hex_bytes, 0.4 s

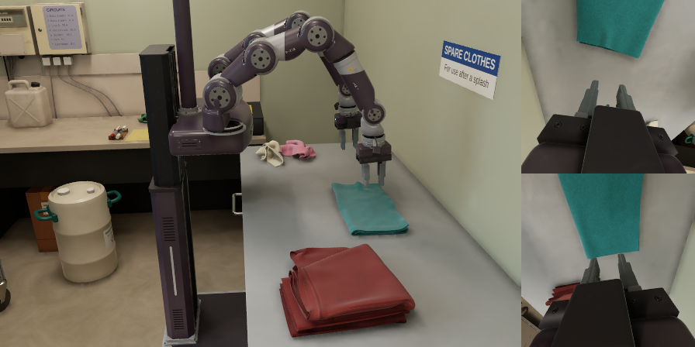R 336 574 1304, 8 100 1, 99 -8 8, 36. L 322 574 1649, 8 100 1, -99 8 -8, 36. Base. Camera 1534, -1 38 92, 100 2 0

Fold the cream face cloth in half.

81F8027F88008008009E67E48008028008008009EE75FCC2824
